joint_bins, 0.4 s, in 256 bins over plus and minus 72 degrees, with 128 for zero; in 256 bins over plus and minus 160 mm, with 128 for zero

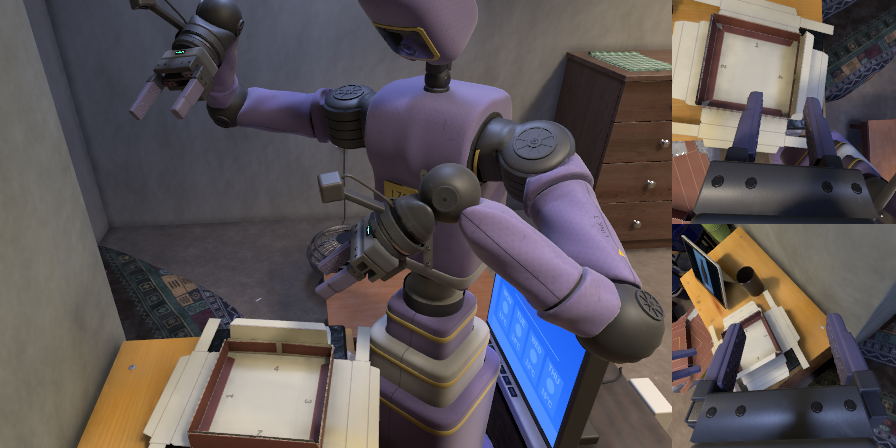R joints 85 70 -24 123 -97 86 40, 387 -218 373, 82 26 -50, 21 -96 -16, 68. L joints 63 47 -39 137 -108 78 27, 350 36 205, 41 -61 -67, -78 -62 9, 34. Torso joints 254. Camera 702 359 556, -65 -57 -50, -66 75 -1

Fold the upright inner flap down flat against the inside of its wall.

128 128 128 128 128 128 128 255 128 101 101 117 95 133 131 128 128
